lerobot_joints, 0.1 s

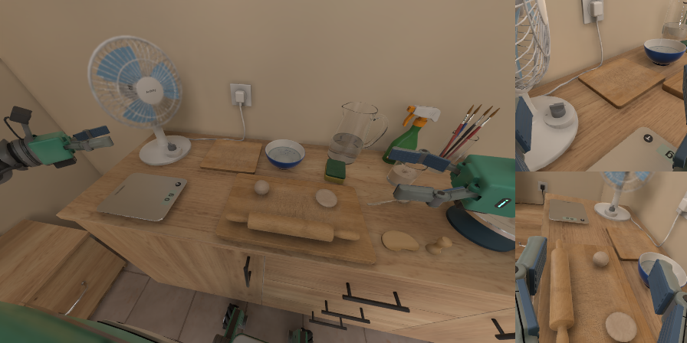R joints 139 64 32 133 35 -26 54, 389 -153 430, 17 98 -13, 99 -17 2, 87. L joints 152 34 -50 119 87 -90 28, 410 508 387, 82 -57 -7, -55 -82 19, 116. Torso joints 238. Base. Head 15 43. Camera 121 21 627, 71 19 -68, 26 -97 0
{"right_j1.pos": 139.0, "right_j2.pos": 64.4, "right_j3.pos": 31.7, "right_j4.pos": 132.8, "right_j5.pos": 34.9, "right_j6.pos": -26.4, "right_j7.pos": 53.9, "right_grip.pos": 75, "left_j1.pos": 151.6, "left_j2.pos": 33.9, "left_j3.pos": -50.4, "left_j4.pos": 119.5, "left_j5.pos": 87.3, "left_j6.pos": -89.9, "left_j7.pos": 28.1, "left_grip.pos": 100, "t1.pos": 238.0, "forward.pos": 0.0, "left.pos": 0.0, "turn_left.pos": 0.0, "pan.pos": 14.9, "tilt.pos": 42.8}

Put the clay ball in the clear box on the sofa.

{"right_j1.pos": 135.0, "right_j2.pos": 58.5, "right_j3.pos": 37.8, "right_j4.pos": 134.7, "right_j5.pos": 41.5, "right_j6.pos": -13.7, "right_j7.pos": 53.0, "right_grip.pos": 67, "left_j1.pos": 151.6, "left_j2.pos": 33.9, "left_j3.pos": -50.4, "left_j4.pos": 119.5, "left_j5.pos": 87.2, "left_j6.pos": -90.0, "left_j7.pos": 28.1, "left_grip.pos": 100, "t1.pos": 238.0, "forward.pos": 0.0, "left.pos": 0.1, "turn_left.pos": 0.0, "pan.pos": 14.9, "tilt.pos": 42.8}
